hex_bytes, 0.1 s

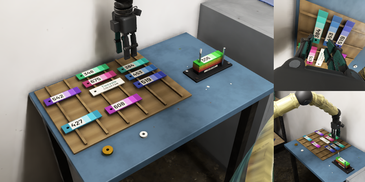R -60 612 977, 0 100 -1, 55 -1 -83, 43. Base. Camera 1500, -2 64 77, 100 3 0

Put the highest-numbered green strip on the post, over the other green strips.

71376C8318008008009D1800800800
